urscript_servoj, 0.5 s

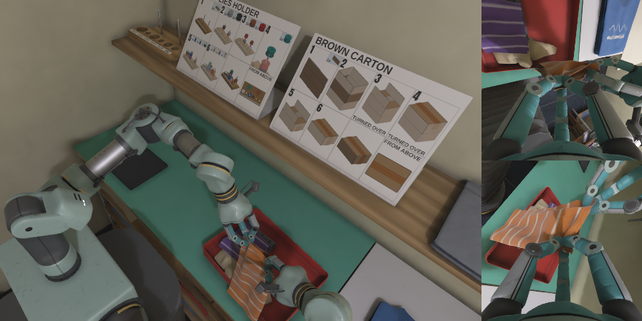R joints 118 84 -107 120 150 -67 30, 403 -264 258, 24 75 -61, 90 7 44, 1, tips 0 -5 148, 7 5 146, -7 9 148. L joints 109 5 -84 100 -102 79 16, 411 -170 283, 9 -47 -88, 49 -75 45, 0, tips 0 7 148, 5 -3 148, -9 -5 149. Torso joints 295. Base. Camera 47 -437 1043, 53 46 -71, 70 -71 6
servoj([2.0601, 1.4687, -1.8671, 2.0974, 2.6129, -1.1637, 0.5304]) # right
rq_move(253) # right
set_thumb([0.000, -0.005, 0.148]) # right
set_index([0.007, 0.005, 0.146]) # right
set_middle([-0.007, 0.009, 0.148]) # right
servoj([1.9043, 0.0924, -1.4679, 1.7389, -1.7719, 1.3805, 0.2728]) # left
rq_move(255) # left
set_thumb([0.000, 0.007, 0.148]) # left
set_index([0.005, -0.003, 0.148]) # left
set_middle([-0.009, -0.005, 0.149]) # left
set_torso([0.295])
set_base([0.000, 0.000, 0.0000])

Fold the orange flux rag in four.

servoj([2.0399, 1.3589, -1.9602, 1.9700, 2.6001, -1.0625, 0.3648]) # right
rq_move(185) # right
set_thumb([0.000, 0.025, 0.126]) # right
set_index([-0.024, -0.014, 0.118]) # right
set_middle([0.026, -0.015, 0.117]) # right
servoj([1.8755, 0.0803, -1.5342, 1.6385, -1.8378, 1.3346, 0.1984]) # left
rq_move(177) # left
set_thumb([0.000, -0.023, 0.127]) # left
set_index([-0.029, 0.016, 0.116]) # left
set_middle([0.029, 0.017, 0.115]) # left
set_base([0.000, 0.000, -0.0004])
